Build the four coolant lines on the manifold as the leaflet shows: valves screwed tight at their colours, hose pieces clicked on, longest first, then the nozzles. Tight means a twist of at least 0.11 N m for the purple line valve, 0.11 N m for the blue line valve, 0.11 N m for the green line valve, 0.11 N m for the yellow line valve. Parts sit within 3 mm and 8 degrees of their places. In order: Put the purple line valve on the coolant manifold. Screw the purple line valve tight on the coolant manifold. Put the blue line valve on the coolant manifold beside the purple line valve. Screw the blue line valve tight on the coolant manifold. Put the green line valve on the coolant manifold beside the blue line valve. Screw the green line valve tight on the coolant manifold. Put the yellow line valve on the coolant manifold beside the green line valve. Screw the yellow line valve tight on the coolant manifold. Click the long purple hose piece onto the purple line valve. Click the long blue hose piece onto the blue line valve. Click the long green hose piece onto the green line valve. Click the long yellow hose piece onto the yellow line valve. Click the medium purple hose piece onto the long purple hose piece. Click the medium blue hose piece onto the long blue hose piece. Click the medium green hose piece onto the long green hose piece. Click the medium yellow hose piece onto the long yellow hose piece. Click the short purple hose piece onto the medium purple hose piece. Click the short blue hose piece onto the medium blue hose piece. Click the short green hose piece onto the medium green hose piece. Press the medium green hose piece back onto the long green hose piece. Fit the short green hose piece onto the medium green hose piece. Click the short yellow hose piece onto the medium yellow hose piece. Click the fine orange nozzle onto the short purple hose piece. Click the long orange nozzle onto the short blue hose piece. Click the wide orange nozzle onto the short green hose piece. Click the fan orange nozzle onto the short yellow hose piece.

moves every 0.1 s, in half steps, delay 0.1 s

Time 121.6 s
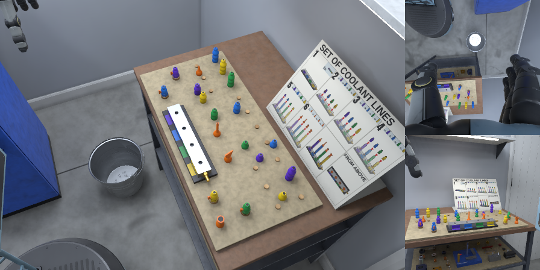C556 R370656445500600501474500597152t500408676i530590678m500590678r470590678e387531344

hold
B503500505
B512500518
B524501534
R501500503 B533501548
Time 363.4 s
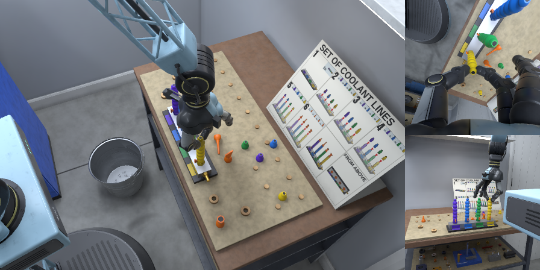C556 R496695369504600505561494579009t500483674i530594676m500516677r470595676e427532355

R500506500
R500498500
R500490500
hold
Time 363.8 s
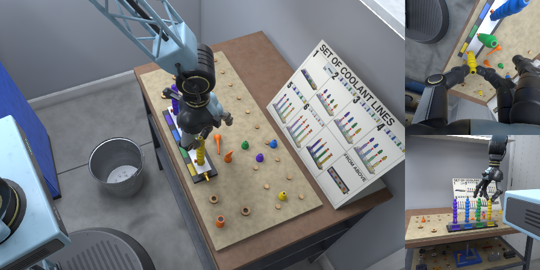C556 R496695369503600504561495579009t500483675i530594676m500516677r470595676e426532354

hold
Rt500518492m500473487
Rt500506498m500490497
Rt500499500m500500499
R500490500m500500499
R500482500t500500499m500500499
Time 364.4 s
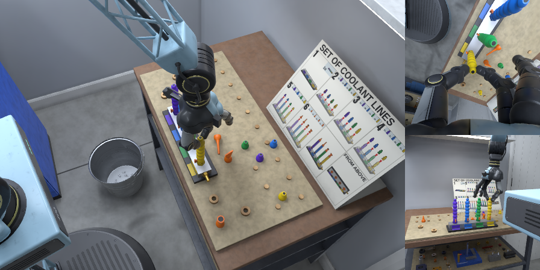C556 R496694369504600504561494579013t500481676i530594676m500517678r470595676e426531354

R503474500500504500500t500500499m500500499
R522464504499516502500t500497500i500504498m500503500r500504498
R546462509499530502500t500493501i500512494m500507501r500512494e491506518
R578484515500552500500t500492501i500516492m500508501r500517491e516530549
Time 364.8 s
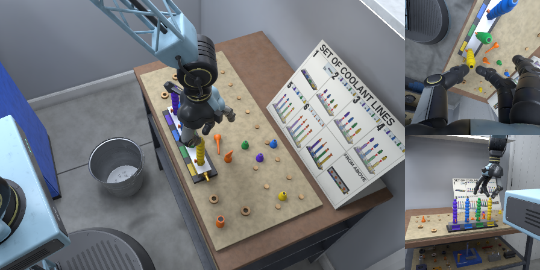C556 R498689370504600504565494576014t500480675i530595675m500518677r470595676e423530353

R602514520500570500500i500519488r500516490e547554572
R611542522500574500500t500496500i500514491r500515490e577564561
R606560518500572500500i500511492m500502500r500513490e594564534
R597572514501568498500i500507495e604564514
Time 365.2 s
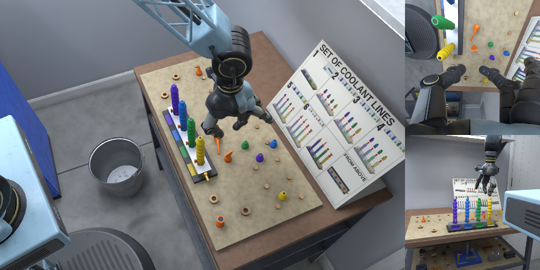C556 R518690374505600502592495538029t500473676i530615664m500525678r470615665e432539365

R591582515501562498500t500499500i500506495r500505496e602568506
R577586514501550498500e587572514
R559586511501540498500r500501499
R537576507502526497500r500501499
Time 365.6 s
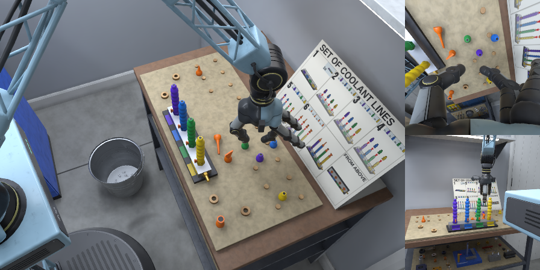C556 R538707376504600499600496492031t500472676i530623658m500527678r470624658e453555369

R522564504502516497500
R512548501502508497500r500502498
R504534501
R502518501
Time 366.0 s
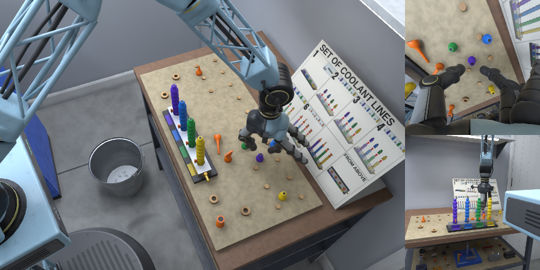C556 R544722377505600499597495478031t500472676i530624657m500527678r470623659e462566373

Rr500503497
R500500500500502500500r500503497
hold
hold
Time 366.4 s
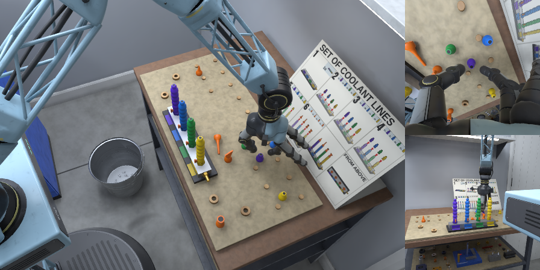C556 R544724378505600499597494477031t500472676i530624657m500527678r470623659e463568374

R500506497
R498516496
R498528496
R498536499
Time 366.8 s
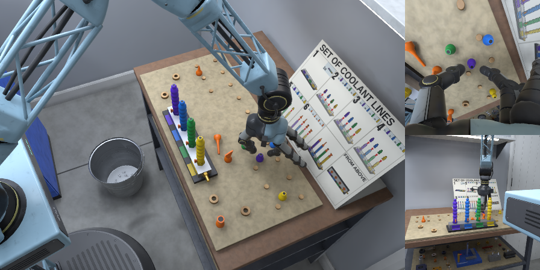C556 R544726377505600499597494477031t500472676i530624657m500527678r470622659e463569374

R498532499
R500522500
hold
hold
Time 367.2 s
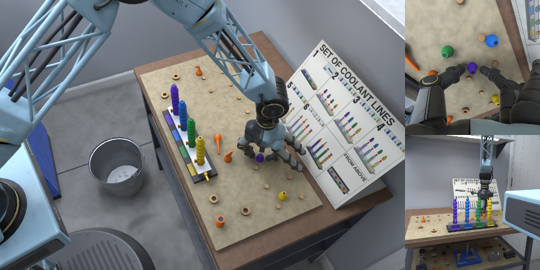C556 R543732377505600499597495477031t500472676i530624657m500527678r470622659e466572374

R498500499
hold
Rt500501500m500499500r500502498
Rt500505500m500495500
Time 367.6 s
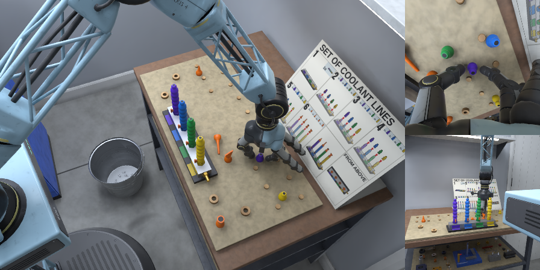C556 R543732377505600499597495477031t500472676i530624657m500527678r470622659e466572374

Rt500508500m500492500
Rt500511500m500490500r500503497
Rt500502499m500496499
Rt500507497i500496504m500488495r500501499
